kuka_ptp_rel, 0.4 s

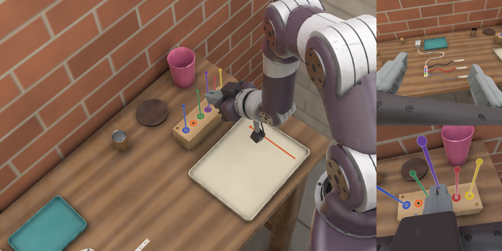R joints 73 44 61 76 -28 -58 0, 277 -594 120, 59 -59 -55, -71 -71 0, 2. L joints 7 20 56 128 -53 -87 144, 335 44 300, 62 -73 -29, -78 -56 -27, 94. Torso joints 889. Camera 276 134 1098, 5 -55 -83, -100 3 -8

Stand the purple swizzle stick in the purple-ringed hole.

R: PTP_REL {A1 -0.34, A2 1.69, A3 -0.59, A4 -1.56, A5 0.21, A6 0.41, A7 0.26}
R: GRIP(0.4)
